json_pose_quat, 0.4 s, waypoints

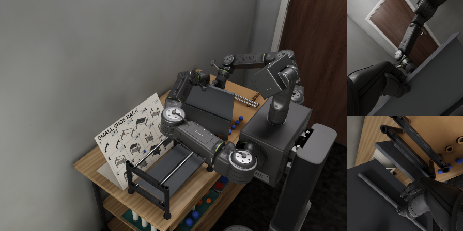R 491 -284 275, -2 100 4, -3 4 -100, 19, tips 12 23 104, 20 55 106, 5 55 105, -8 34 56, -18 33 50. L 488 -237 347, 0 -34 -94, -2 94 -34, 0, tips 13 -35 104, 17 -46 106, 3 -47 106, -8 -34 56, -18 -33 50. Base. Camera -205 983 1407, 44 -60 -67, -81 -59 0
{"right": {"position": [0.491, -0.284, 0.275], "rotation": [0.722, -0.692, 0.001, 0.016], "gripper": 0.019, "thumb": [0.012, 0.023, 0.104], "index": [0.020, 0.055, 0.106], "middle": [0.005, 0.055, 0.105], "ring": [-0.008, 0.034, 0.056], "little": [-0.018, 0.033, 0.050]}, "left": {"position": [0.488, -0.237, 0.347], "rotation": [0.000, -0.011, 0.985, -0.175], "gripper": 0.000, "thumb": [0.013, -0.035, 0.104], "index": [0.017, -0.046, 0.106], "middle": [0.003, -0.047, 0.106], "ring": [-0.008, -0.034, 0.056], "little": [-0.018, -0.033, 0.050]}, "base": [0.000, 0.000, 0.000]}

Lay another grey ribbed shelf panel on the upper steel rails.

{"right": {"position": [0.489, -0.251, 0.275], "rotation": [0.723, -0.690, 0.005, 0.027], "thumb": [0.013, 0.023, 0.104], "index": [0.020, 0.056, 0.105]}, "left": {"position": [0.489, -0.236, 0.347], "thumb": [0.015, -0.046, 0.099], "index": [0.017, -0.039, 0.103], "middle": [0.003, -0.044, 0.105], "ring": [-0.009, -0.034, 0.055]}}
